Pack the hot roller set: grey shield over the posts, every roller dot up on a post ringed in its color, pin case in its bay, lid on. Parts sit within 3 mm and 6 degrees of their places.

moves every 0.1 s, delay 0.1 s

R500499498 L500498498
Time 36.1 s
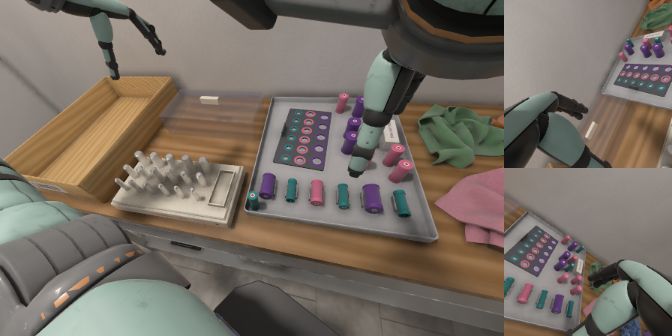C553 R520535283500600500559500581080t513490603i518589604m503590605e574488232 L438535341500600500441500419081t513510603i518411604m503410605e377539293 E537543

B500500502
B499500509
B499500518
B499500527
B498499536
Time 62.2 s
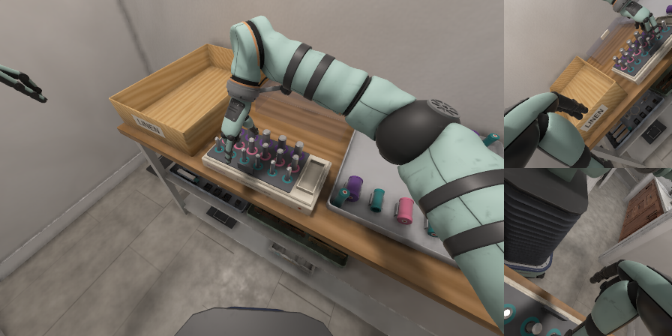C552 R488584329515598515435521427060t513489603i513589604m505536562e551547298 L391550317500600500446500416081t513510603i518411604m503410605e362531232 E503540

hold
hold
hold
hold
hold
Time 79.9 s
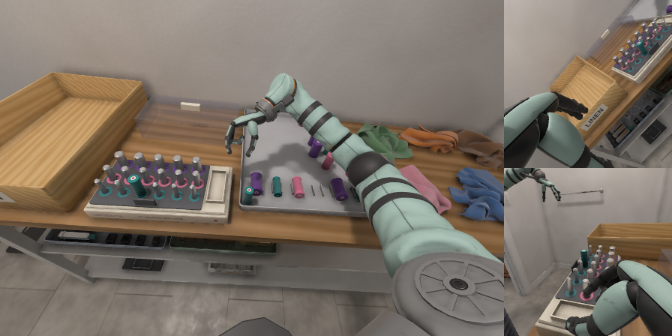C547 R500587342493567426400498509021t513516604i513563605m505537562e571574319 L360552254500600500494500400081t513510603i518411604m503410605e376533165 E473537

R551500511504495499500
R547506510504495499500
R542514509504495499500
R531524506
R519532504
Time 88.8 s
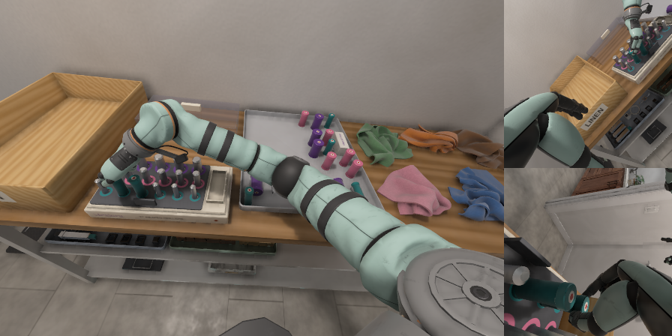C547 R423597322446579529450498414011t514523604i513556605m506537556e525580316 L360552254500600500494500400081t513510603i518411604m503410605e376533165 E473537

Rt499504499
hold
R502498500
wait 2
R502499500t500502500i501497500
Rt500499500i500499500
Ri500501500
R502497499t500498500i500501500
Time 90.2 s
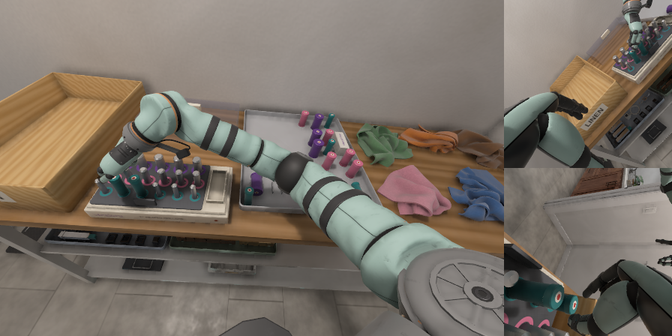C547 R426590322446579530449498414020t513517604i513563605m506537557e528577319 L360552254500600500494500400081t513510603i518411604m503410605e376533165 E473537

R541491512500510500500t500497500m500500504
R548496514500512500500
R550499514500513500500
R551499513500514499500m500500501e545509497
R551499512500514499500
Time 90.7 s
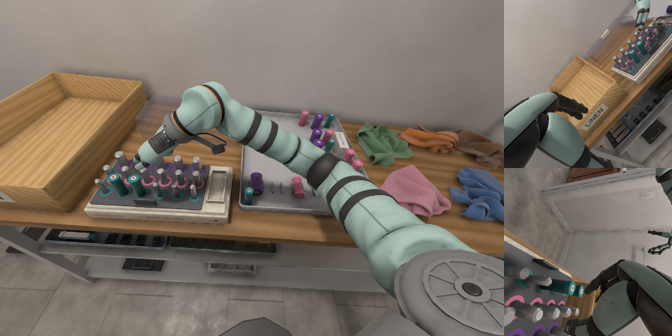C547 R449586328453578541433498426026t513513604i512566605m505537562e552581320 L360552254500600500494500400081t513510603i518411604m503410605e376533165 E473537

R551499510500513499500
R551500509499513499500
R551500508499514500500
R552499507500514500500
R552499506500514499500
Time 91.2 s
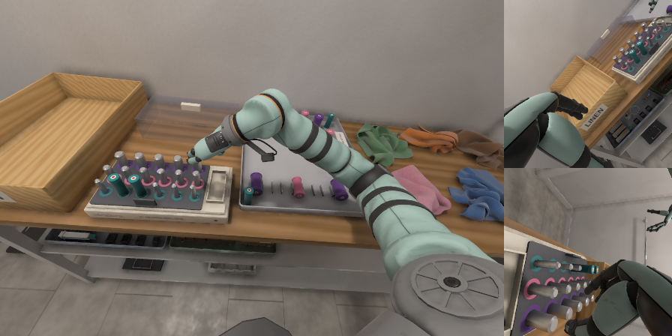C547 R477586334466579551416498446026t513513604i512566605m505537562e578582313 L360552254500600500494500400081t513510603i518411604m503410605e376533165 E473537

R552500504500514499500
R552500502500514499500
R552499501500514499500
R552499500500514499500
R552499498500514499500
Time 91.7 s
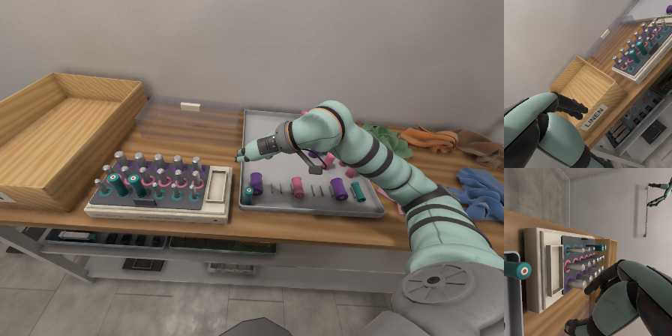C547 R506586336481579559405499470026t513513604i512566605m505537562e601579297 L360552254500600500494500400081t513510603i518411604m503410605e376533165 E473537

R552499497500514499500
R552501497500514499500
R549506498500514499500
R544513498500513499500
R534523498500509499500
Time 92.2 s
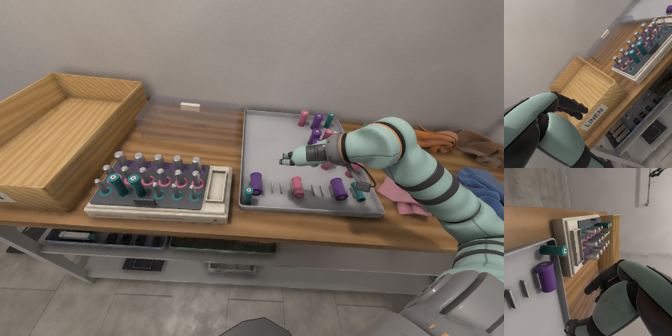C547 R533588335496579562400499495026t513513604i512566605m505537562e615582274 L360552254500600500494500400081t513510603i518411604m503410605e376533166 E473537

R523531498
R513534499
R505533499
R502527499
R501519499
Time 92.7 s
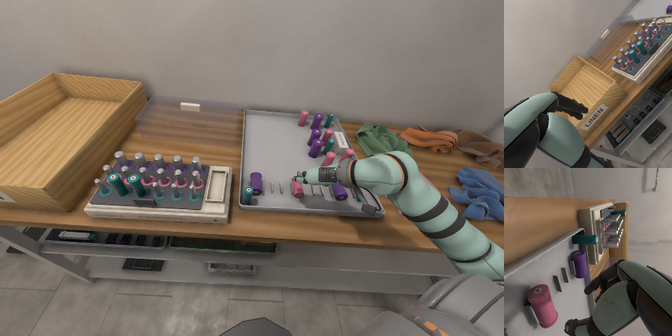C547 R542606335500579562400500500026t513513604i512566605m505537562e615591261 L360552254500600500494500400081t513510603i518411604m503410605e376533166 E473537

R501509499
R500502499
hold
hold
hold
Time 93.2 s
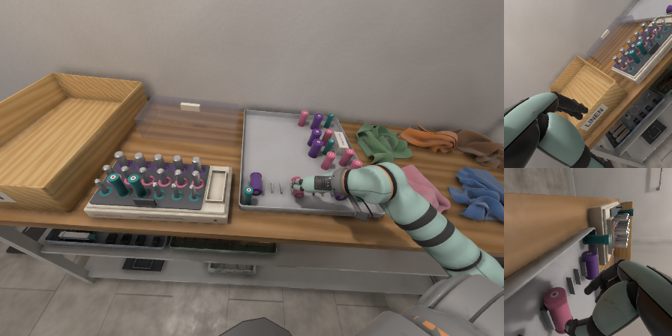C547 R542610335500579562400500500026t513513604i512566605m505537562e614592260 L360552254500600500494500400081t513510603i518411604m503410605e376533166 E473537

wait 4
R500506499
R499513499500500501500
R500515499
R500515498
R501514499
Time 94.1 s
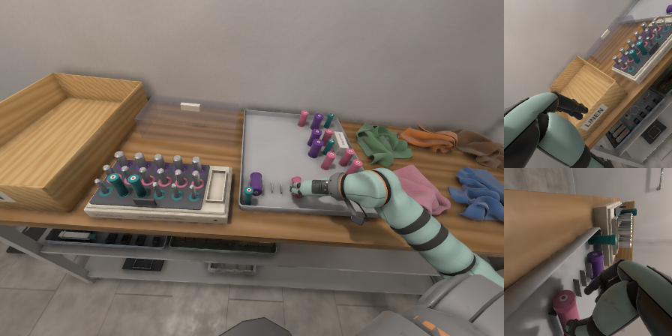C547 R541616334500579562400499500026t513513604i512566605m505537562e613596257 L360552254500600500494500400081t513510603i518411604m503410605e376533166 E473537

R501511499
R500505499
hold
R501499499
hold
Rt500503500i500497500
Rt500505500i500495500
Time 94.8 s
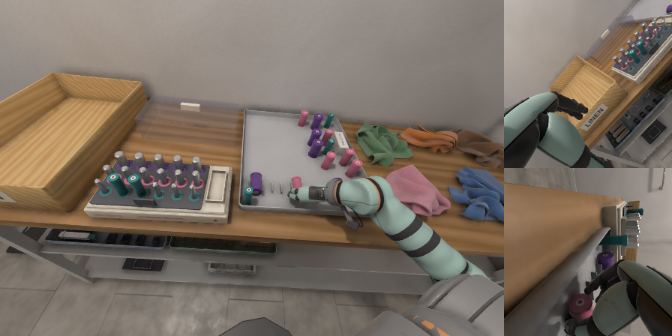C547 R541620334500579562400499500026t513513604i512566605m505537562e612597256 L360552254500600500494500400081t513510603i518411604m503410605e376533166 E473537

Ri500495500
Rt500504500i500495500
Rt500504500i500495500
Ri500495500
Rt500499500i500499500
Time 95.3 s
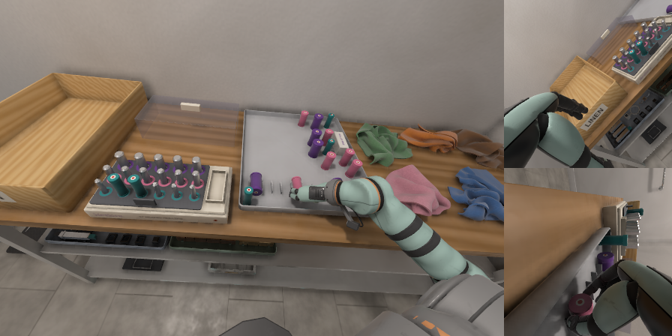C547 R541620334500579561400499500017t513518604i512559606m506537562e612597256 L360552254500600500494500400081t513510603i518411604m503410605e376533166 E473537

Rt500503499i501496499
Rt500508498i501492498m500500497
Rt501511498i501490498
R501497500i501490498
R501487500t501507499i501493498m500500497
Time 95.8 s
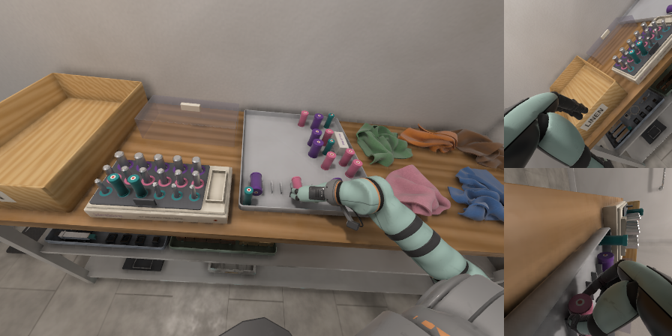C547 R541620334500579561400499500015t513520604i513558605m506537560e612597256 L360552254500600500494500400081t513510603i518411604m503410605e376533166 E473537

R500475499t500503500i500496499
R500462499m500500497
R501452500t500505499
R500448500t500506499i501495499e508475524
R497447500t500507499i501494499m500500499
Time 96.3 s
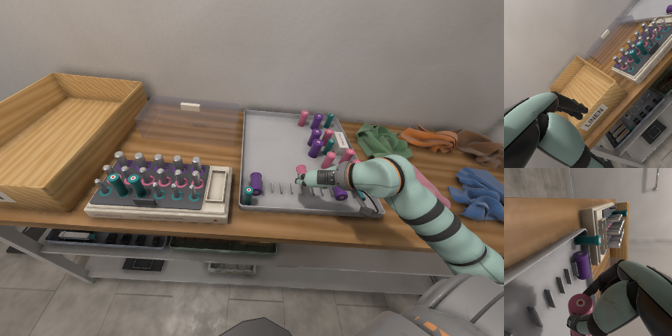C547 R541599334500579561400500500016t513519604i513558605m506537556e616588265 L360552254500600500494500400081t513510603i518411604m503410605e376533166 E473537

R488449500t500508498i501492498m500501498
R478455500497501501500t500509498i501491498
R468466500491502503500t501510498m500501498
R461477501486504504500i502490498
R457487501484505505500t501510498
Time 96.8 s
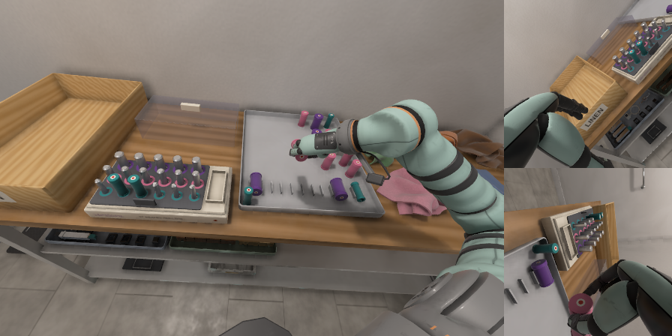C547 R527578334500586551400497504015t513520604i513557605m506538553e611572289 L360552254500600500494500400081t513510603i518411604m503410605e376533166 E473537

R456494501483505506500m500500499
R455497501483504506500
R455498501483504506500
R454498501483504506500
R454499500483504506500
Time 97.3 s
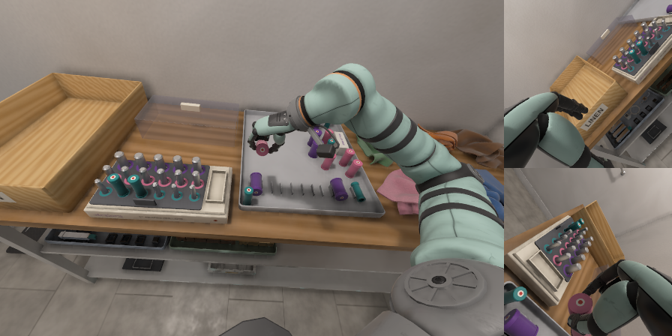C547 R502577334495598521402492516015t513520604i514557605m506538553e591568310 L360552254500600500494500400081t513510603i518411604m503410605e376533165 E473537

R454499500483504506500
R454499500483504506500
R454500501484505506500
R454501501484505506500
R454500500483505506500
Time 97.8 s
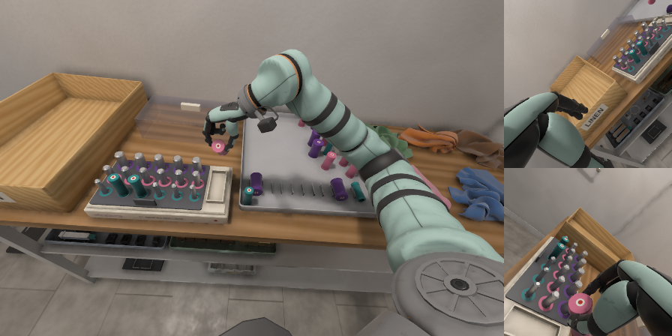C547 R477576334486598489405490529015t513520604i514557605m506538553e567573320 L360552254500600500494500400081t513510603i518411604m503410605e376533165 E473537

R454500500483505506500
R454501500484504506500
R454502500484504506500
R454501501484505505500
R455501501484506505500e451513491
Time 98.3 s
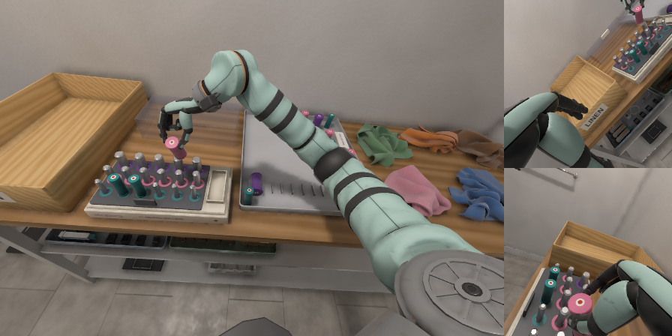C547 R451576334476588460408493540015t513520604i514557605m506538553e543576322 L360552254500600500494500400081t513510603i518411604m503410605e376533165 E473537

R455502500483506506500e448517485
R455502499483505506500e449512483
R456502499485505505500e453506482
R460503499486505505500e458501482
R471507498490503504500
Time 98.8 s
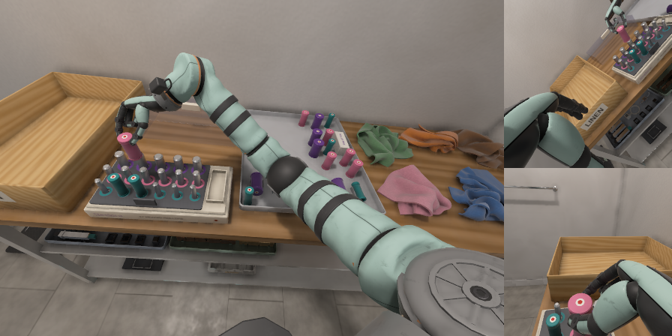C547 R427576335464569438413499549015t513520604i514557605m506538553e518580314 L360552254500600500494500400081t513510603i518411604m503410605e377533165 E473537

R483509497495502502500
R493507498
R499502499t502509498i500492498
Rt502505499i500495499
Rt502504499i500496499m500499502
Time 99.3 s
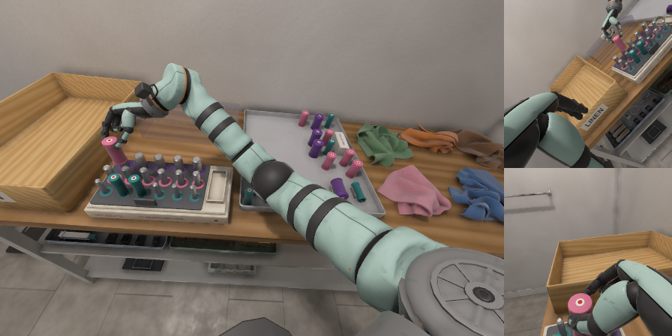C547 R422579334462566435414500551016t514519604i513558605m506538553e514580311 L360552254500600500494500400081t513510603i518411604m503410605e376533165 E473537

R501500499t501504499i500496499
R501505499m500499503
R502511499
R503513499
R502512499
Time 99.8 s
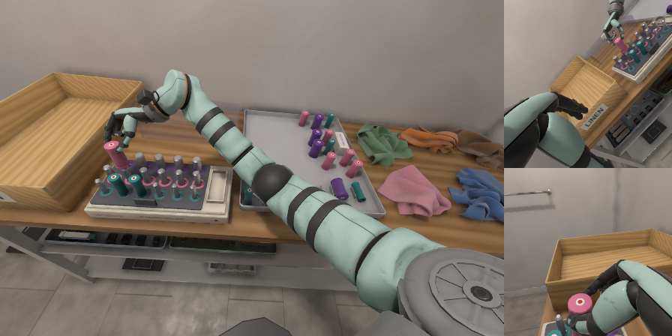C547 R422584334462566435414500551016t514519604i512558605m506537556e515583311 L360552254500600500494500400081t513510603i518411604m503410605e376533165 E473537

R501511499
R502512499t499504499
R502517499
R502520500
R501518500
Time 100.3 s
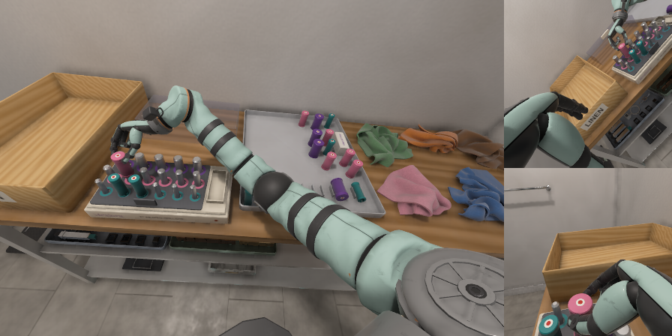C547 R422593334462566435414500551016t513519604i512558605m506537556e515587309 L360552254500600500494500400081t513510603i518411604m503410605e376533165 E473537

R501513499
R502506499
hold
hold
R501498499
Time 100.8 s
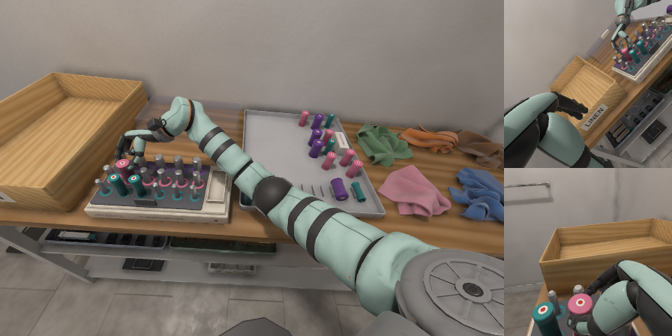C547 R422597334462566435414500551016t513519604i512558605m506537556e516588308 L360552254500600500494500400081t513510603i518411604m503410605e376533165 E473537

hold
R502499499t500502500i500498500
Rt499500500i500499500
Rt500499500i500501500
R501498500t500498500i500502500
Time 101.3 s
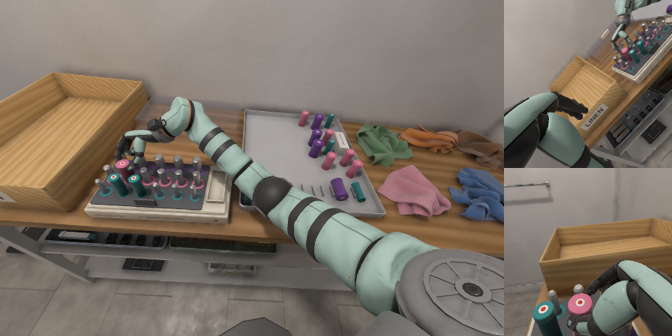C547 R422597334462566435414500551017t513518604i512559605m506537556e516588308 L360552254500600500494500400081t513510603i518411604m503410605e376533165 E473537

R502494501t500498500i500503500
R504487503t500497500i500503500
R506481505t500492500i500509500m500500502
R508476504t500493500m500500504
R518478503503499500500m500500505
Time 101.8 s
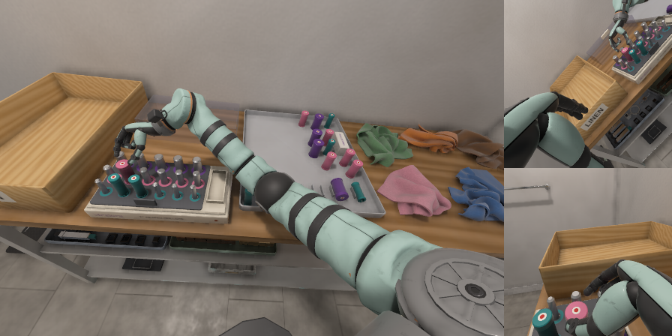C547 R424590336462566435414500551028t513511604i512567605m506537558e517585310 L360552254500600500494500400081t513510603i518411604m503410605e376533165 E473537

R534486500508498498500
R546492498511497497500m500500503e534512508
R552495497513495497500
R552497498514495496500
R552498498515495495500
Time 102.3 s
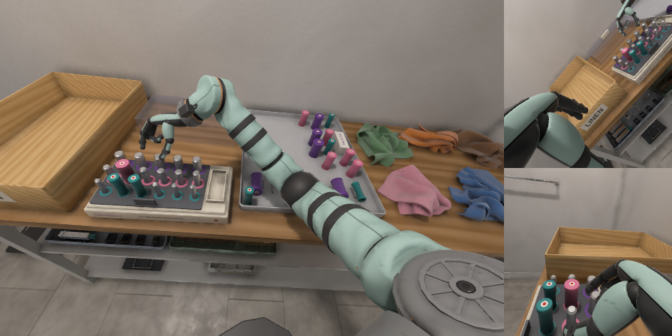C547 R448586336469580450411494546031t513509604i512569605m506537562e536590314 L360552254500600500494500400081t513510603i518411604m503410605e376533165 E473537

R552498497515494495500
R552498497514494496500
R552498497514495496500
R552498497514495495500
R553498497514495495500
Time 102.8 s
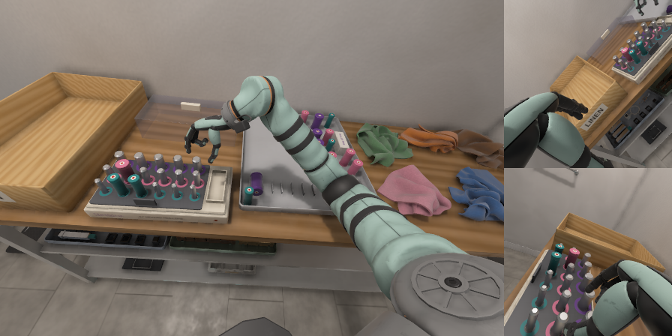C547 R476586335479594473407490535031t513509604i512569605m506537562e562589314 L360552254500600500494500400081t513510603i518411604m503410605e376533165 E473537

R553498497514495496500
R552498497515495495500
R552498497515495495500e542494483
R552499497514495495500
R552499497514495495500
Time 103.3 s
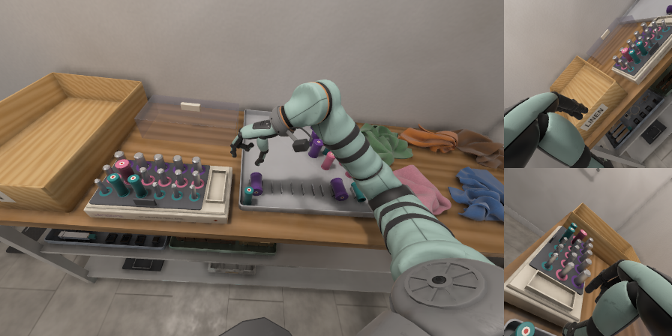C547 R504586335488599499404488524031t513509604i512569605m506537562e587587306 L360552254500600500494500400081t513510603i518411604m503410605e376533165 E473537

R552499497515495495500
R552499497515495495500
R552499497514495495500
R552500498514496495500
R552500497515496495500
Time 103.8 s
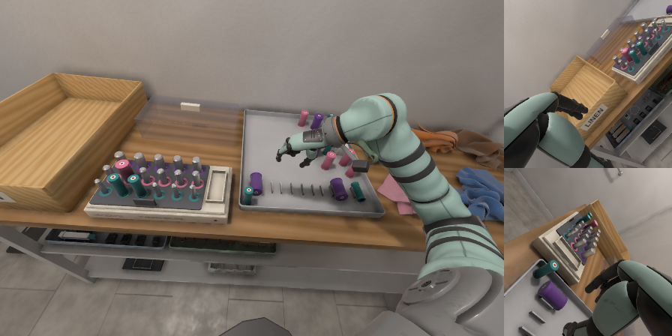C547 R533587334494596526401491513031t513509604i512569605m506537562e607585286 L360552254500600500494500400081t513510603i518411604m503410605e376533165 E473537

R553499497515496495500e521507457
R552500497515496495500
R552500498515496495500
R551503498515496495500
R549509497514496495500
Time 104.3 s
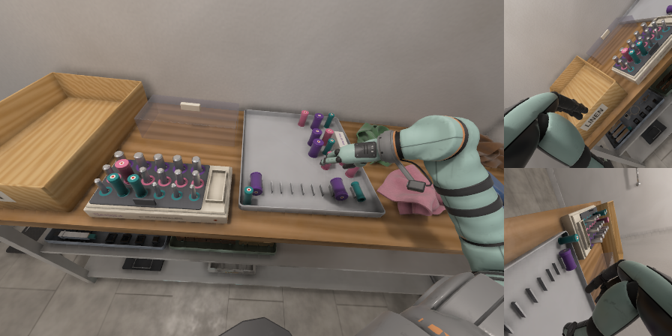C547 R560587334498585552400496502031t513509604i512569605m506537562e616589261 L360552254500600500494500400081t513510603i518411604m503410605e376533166 E473537

R541517498511497496500
R530526499506499498500
R519532499
R509534499
R503530499500500499500
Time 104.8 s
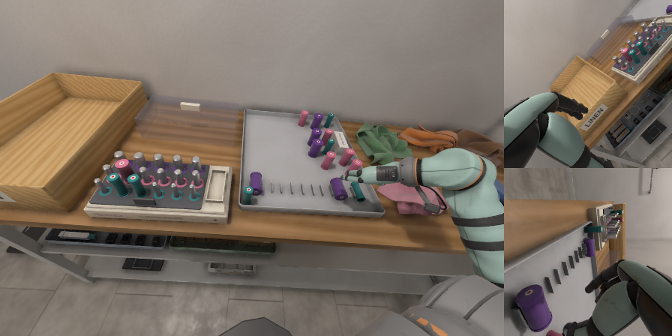C547 R574602334499579561400499499031t513509604i512569605m506537562e613596246 L360552254500600500494500400081t513510603i518411604m503410605e376533166 E473537

R501522499
R501513499
hold
hold
hold
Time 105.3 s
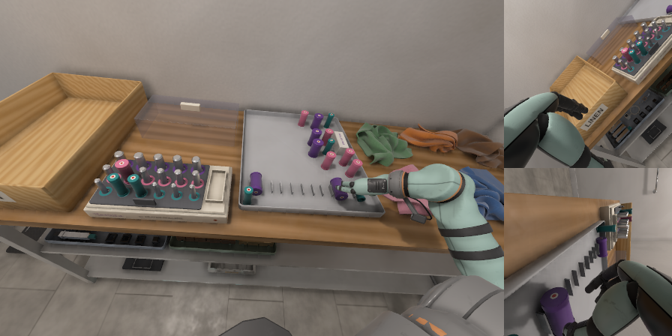C547 R575609334499579561400500499031t513509604i512569605m506537562e612598244 L360552254500600500494500400081t513510603i518411604m503410605e376533166 E473537

R500506500
R500513500501501500500
R500516499
R501515499
R501513499
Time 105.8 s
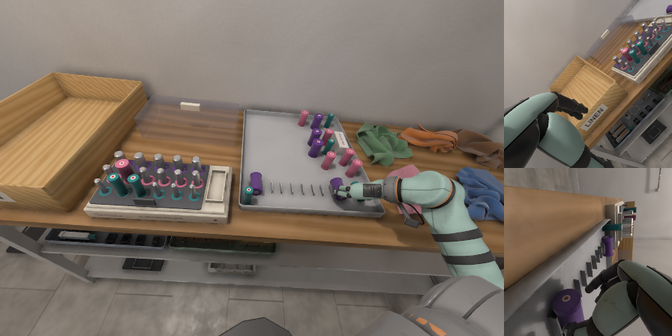C547 R575616334500579562400500500031t513509604i512569605m506537562e610601242 L360552254500600500494500400081t513510603i518411604m503410605e376533166 E473537

R500510499
R500505499
R500501499
hold
hold
Rt500504500i500497500
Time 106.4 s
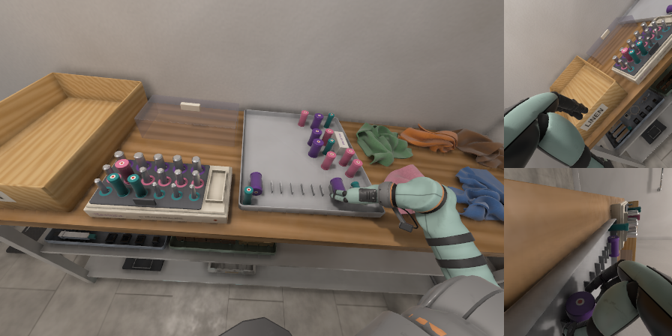C547 R574619334500579562400500500031t513509604i512569605m506537562e609602241 L360552254500600500494500400081t513510603i518411604m503410605e376533166 E473537

Rt500506500i500495500
hold
Rt500504500i500495500
Rt500504500i500494500
Ri500494500
R501499500t500500501i501498500
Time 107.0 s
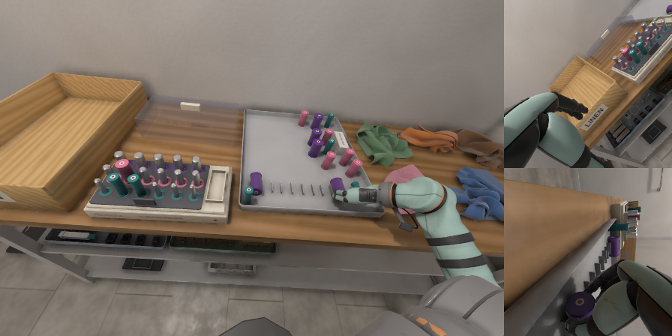C547 R574619334500579562400500500021t513515604i512562606m506537562e609602241 L360552254500600500494500400081t513510603i518411604m503410605e376533166 E473537

Rt500504500i501495499m500500499
Rt500509499i501491498m500500497
Rt501511498i501489498
R501497499i501490498m500500497
R501488499t501512498i501488498m500500497
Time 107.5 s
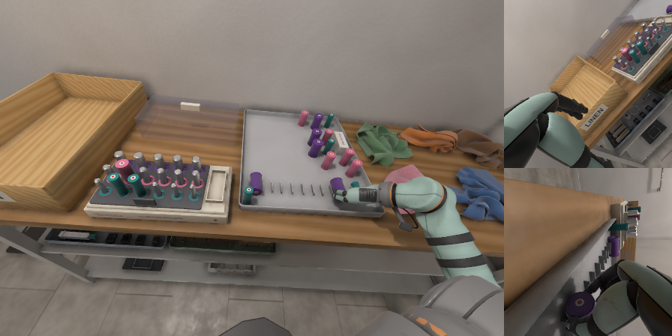C547 R575619334500579562400500500020t513516605i513561605m506537560e609601241 L360552254500600500494500400081t513510603i518411604m503410605e376533166 E473537

R500477499
R500464500m500500497e508490511
R500454500e510486516
R500449500e513482519
R497448500i502488497m500500498
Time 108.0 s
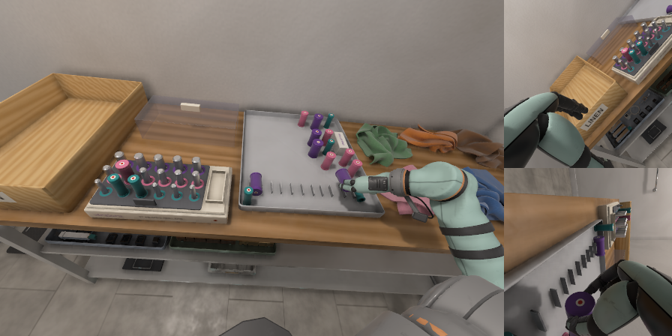C547 R574601334500579562400500500020t513516605i512560606m506537556e614595248 L360552254500600500494500400081t513510603i518411604m503410605e376533166 E473537

R489451501
R479455502498500501500
R469465503491501501500m500501498
R460476505486502502500
R456487506484503503500
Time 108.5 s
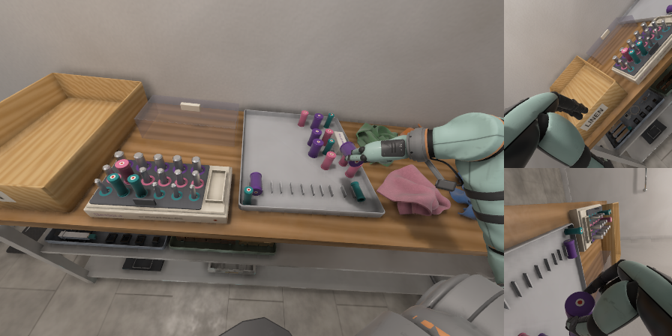C547 R563579335500584554400499501020t513516605i513560605m506537553e618581268 L360552254500600500494500400081t513510603i518411604m503410605e376533166 E473537

R454494506483502503500
R453497506483502503500
R453498505483502503500
R453498505483502504500e476488542
R453498506483503504500e471493541
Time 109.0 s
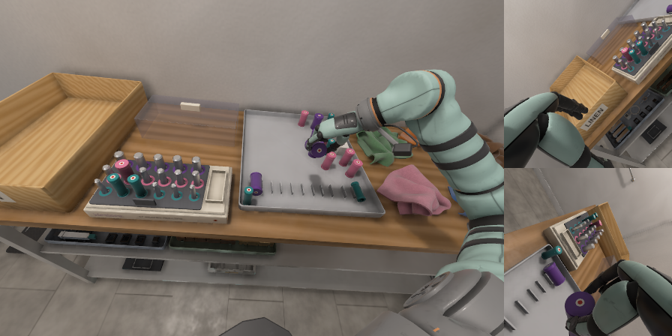C547 R537577338499597523400497507020t513516605i513560605m506538552e609569292 L360552254500600500494500400081t513510603i518411604m503410605e376533165 E473537

R453499506483503504500e467497539
R453499506483502504500e462502537
R452499506483502504500
R452499506483502504500
R452500506483502504500
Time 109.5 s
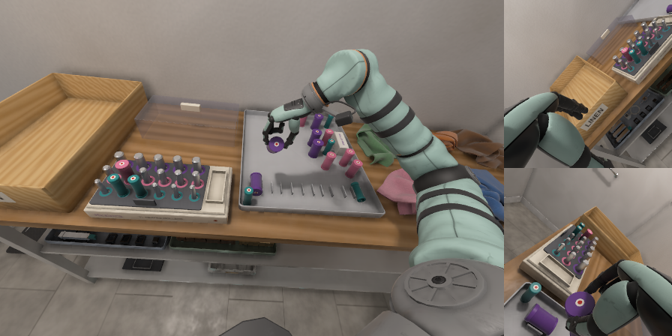C547 R511577341494599490401496514020t513516605i513560605m506538552e589569312 L360552254500600500494500400081t513510603i518411604m503410605e376533165 E473537

R452500506483502503500
R452500505483502503500
R452501505484503504500
R452501505484503504500
R452501505483503503500
